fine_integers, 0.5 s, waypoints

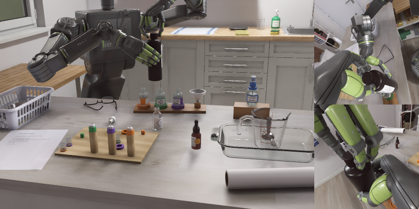R 456 0 215, 7 80 -60, 100 -9 1, 48, tips 14 16 124, 21 79 125, 3 80 125, -13 77 122, -28 76 109. L 456 -2 303, 0 1 -100, 34 94 1, 34, tips 15 -23 125, 23 -71 126, 6 -72 125, -10 -40 66, -22 -39 59. Base. Camera 1732 -747 512, -81 48 -32, 52 86 -3
45627,-12,21492,-17447,-16036,-8837,4835,1423,1578,12403,2056,7854,12540,338,7973,12524,-1251,7723,12221,-2768,7611,10935,45591,-168,30333,5373,30932,129,3401,1514,-2257,12468,2333,-7094,12576,610,-7223,12546,-956,-3995,6605,-2163,-3901,5936,0,0,0

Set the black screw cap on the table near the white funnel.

45613,-35,21557,-17448,-16040,-8839,3366,1821,6379,10602,1978,5269,11851,435,6454,12124,-1151,6824,12022,-2762,7598,10935,45584,-199,30330,2463,31285,121,2320,1514,-2583,12432,2350,-6452,12554,608,-6243,12550,-960,-3994,6615,-2150,-3903,5944,0,-30,1
